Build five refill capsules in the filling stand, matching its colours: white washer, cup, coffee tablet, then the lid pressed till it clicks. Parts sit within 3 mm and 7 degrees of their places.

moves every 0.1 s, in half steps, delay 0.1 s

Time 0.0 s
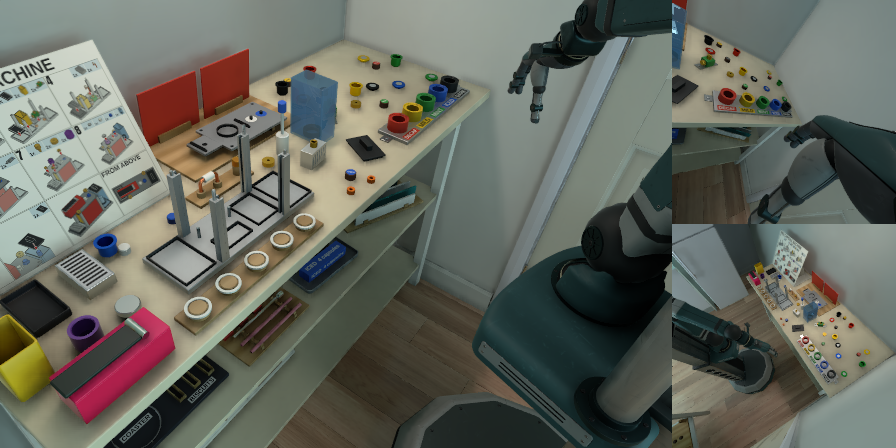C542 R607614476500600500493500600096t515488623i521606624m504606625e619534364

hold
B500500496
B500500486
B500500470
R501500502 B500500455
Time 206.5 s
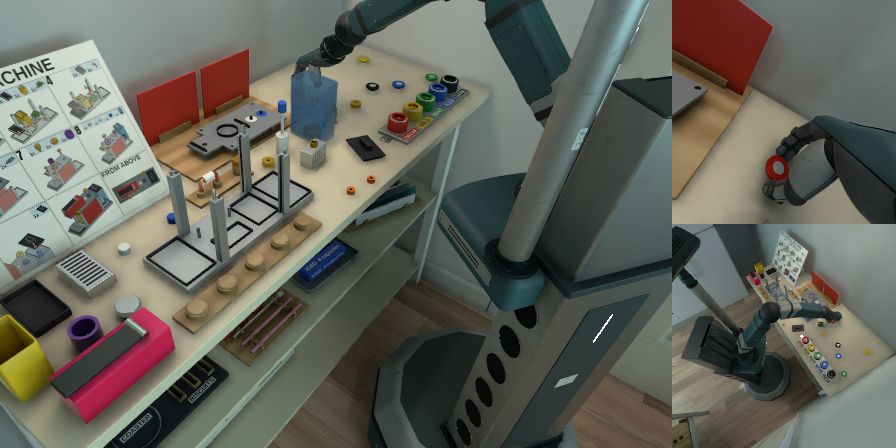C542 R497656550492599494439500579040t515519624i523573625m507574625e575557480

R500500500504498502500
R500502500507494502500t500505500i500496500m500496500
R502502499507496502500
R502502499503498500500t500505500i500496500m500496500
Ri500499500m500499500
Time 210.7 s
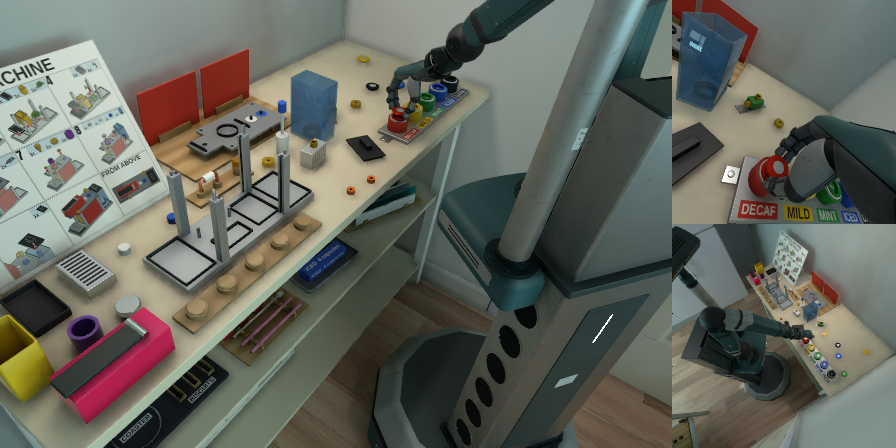C542 R553644517491600499450496586031t515524624i524569625m507569625e614532443

R500510500
R500508500t501508499i499496500m500497499
Rt500503500i500499500m500499500
Rt500499500i500501500m500501500
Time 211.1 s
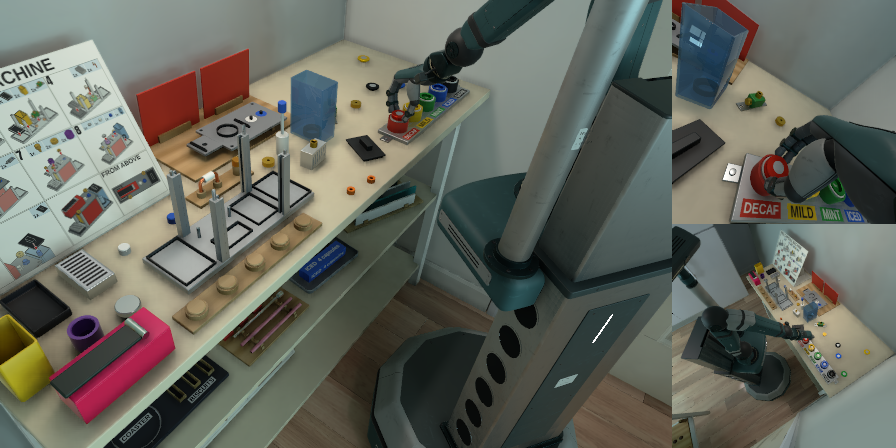C542 R553646517491600499450496586031t516524624i524570625m507570625e613533445

Rt500496500i500503500m500503500
Rt500496500i500504500m500504500
Rm500503500
Rt500498500i500501500
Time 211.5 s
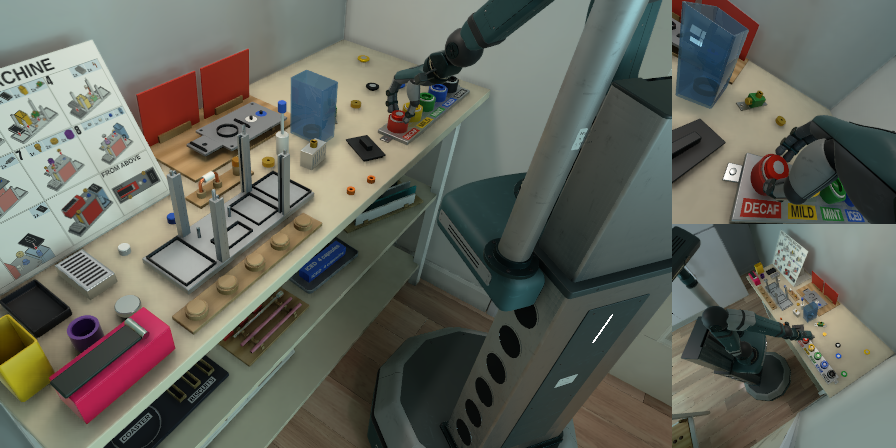C542 R553646517491600499450496586038t515521624i524573625m507573625e613533445

hold
R500498500t500495500i500504500m500505500
R500488506t500494500i500505500m500506500
R497476515500502500500t500495500i500505500
R494472539500504500500i500503500
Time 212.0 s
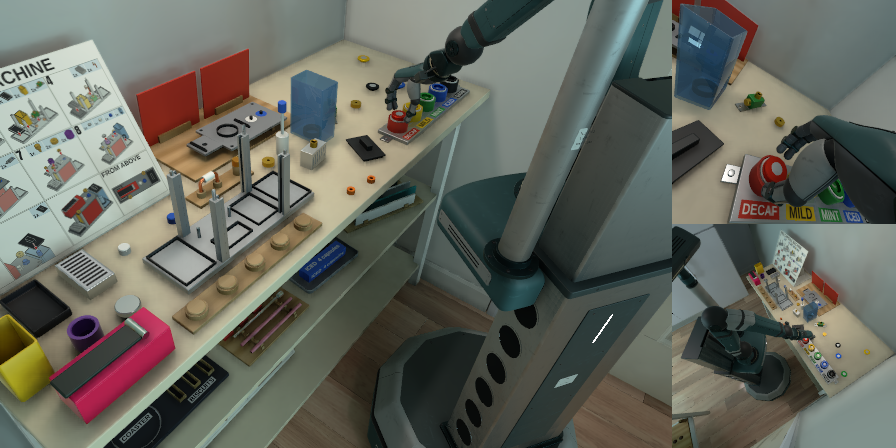C542 R553644519491600499450496587049t515515624i524578625m507579625e614533444

R489474564500508500500
R485484590500508500500
R482492602502508499500
R483498609502508499500
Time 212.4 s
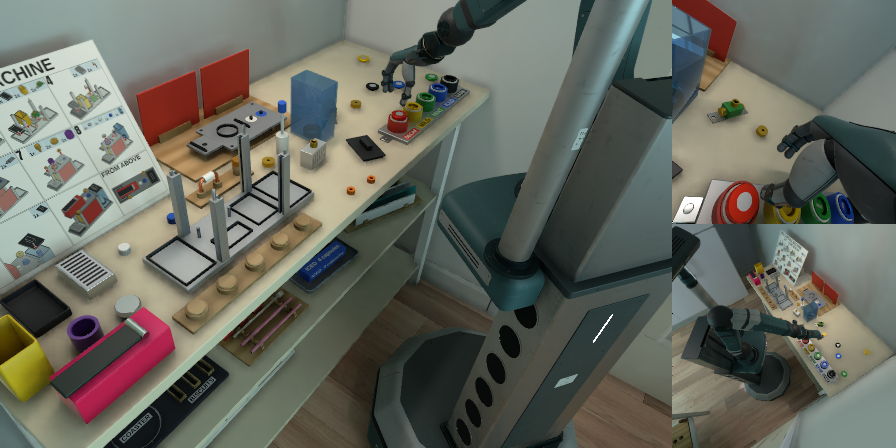C542 R551640532491600499454497589051t515514624i524579625m507580625e611533450

R483500609502506496500
R485500611502504496500
R485500611
R483500609503502497500
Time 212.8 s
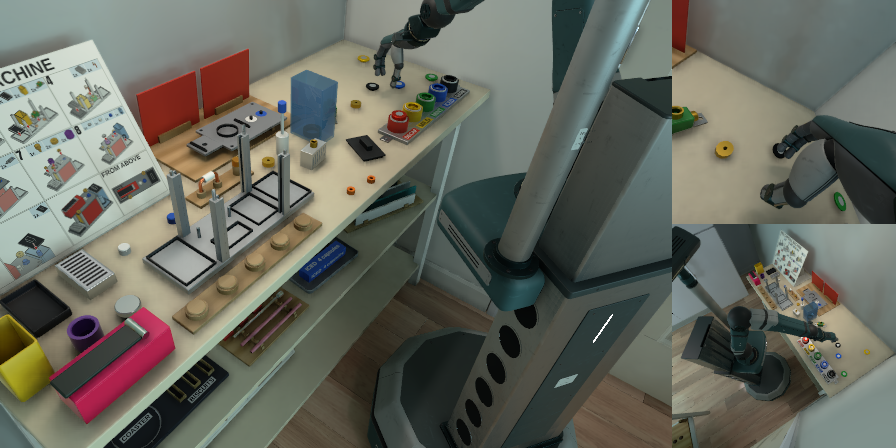C542 R547640555494600500458498591051t515514624i524579625m507580625e603538465

R483500609503502497500
R483500609502502496500
R483500609
R483500609503500497500
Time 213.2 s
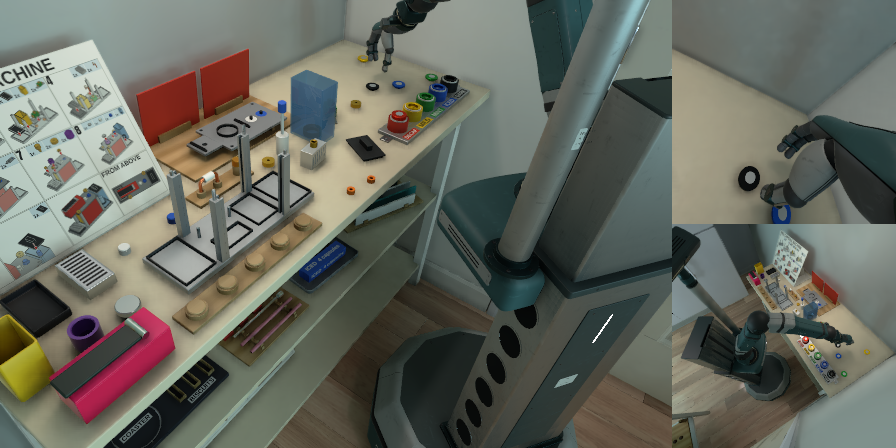C542 R543640580497600500459499591051t515514624i524579625m507580625e595549484

R483500609503500497500
R482502608503500497500
R483508607
R484524598502502499500
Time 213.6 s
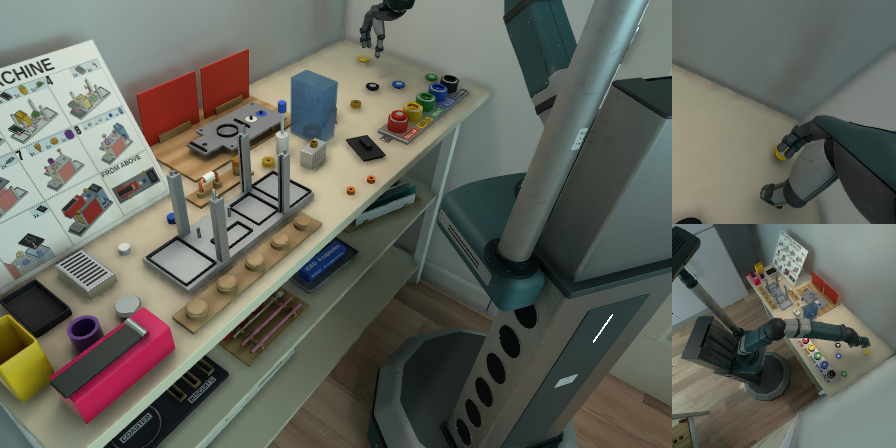C542 R540641599499600501459499591051t515514624i524579625m507580625e592560495

R486540585
R488542563503502500500
R494532542
R499514520
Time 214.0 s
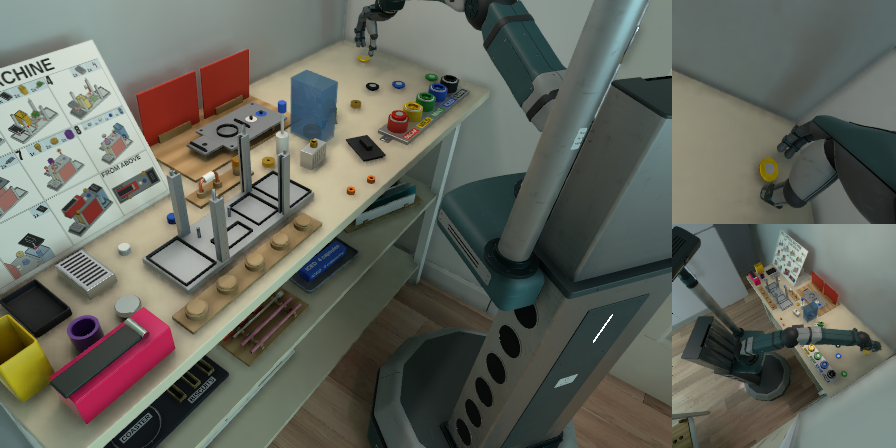C542 R538649616500600501460499592051t515514624i524579625m507580625e587582510

hold
R500500500
hold
R500502500
R498512501
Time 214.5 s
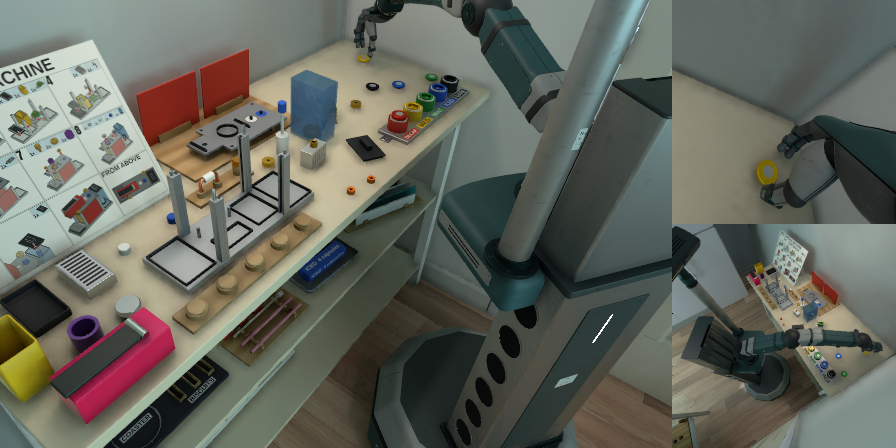C542 R538649617499600502460498592051t515514624i524579625m507580625e587584510

R497522500
R497530500
R498528501t500502500
R500520500t500506500i500498500m500498500
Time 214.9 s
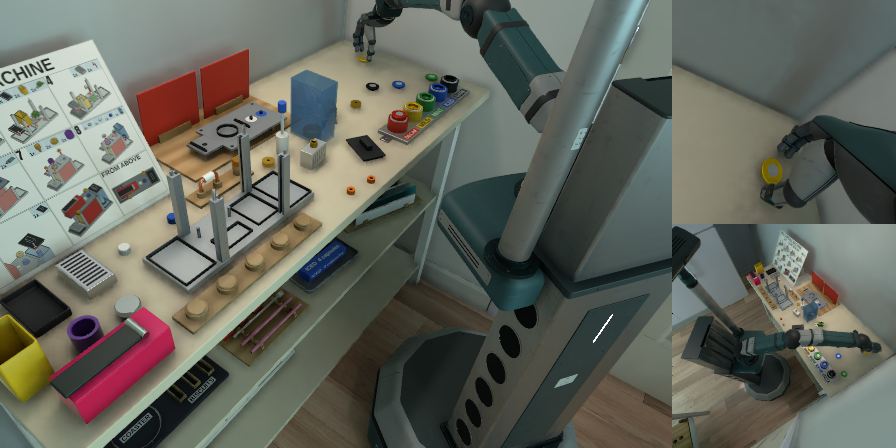C542 R537653617499600502460498592051t515514624i524579625m507580625e587585511

R500512500t500501500i500499500m499500500
Rt500504500i500498500m500498500
Rt500499500m500499500
Rt500498500
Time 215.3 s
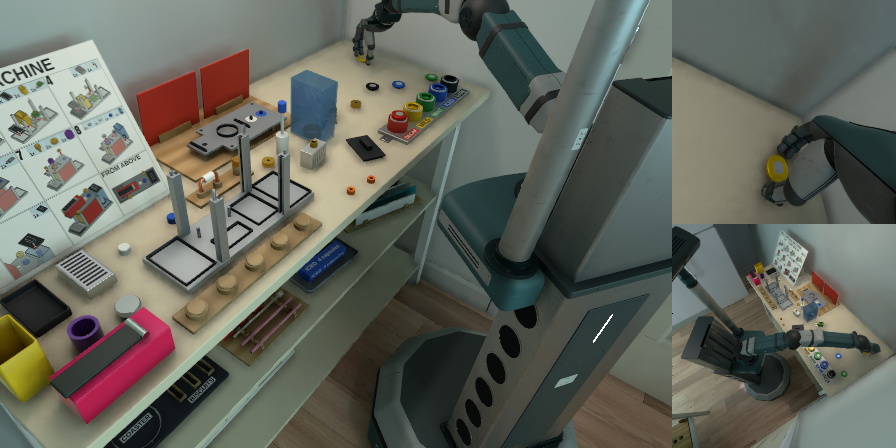C542 R537656617499600502460498592046t515517624i524577625m507578625e587586511

Rt500504500i500495500m500495500
hold
Ri500495500m500495500
Rt500505500i500495500m500495500
Rm500496500
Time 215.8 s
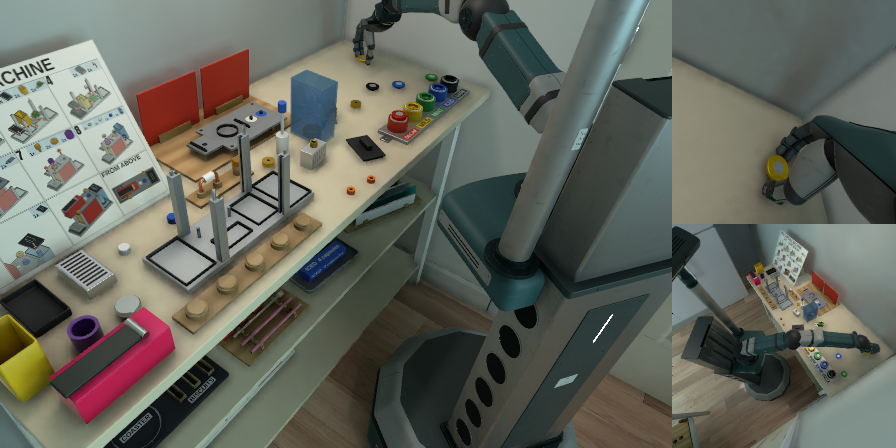C542 R537656617499600502460498592039t515519625i524573625m506573625e587586511

Rt500505500
hold
Rt500508498i500497499m500497499
Rt501511498i499495499m500495499
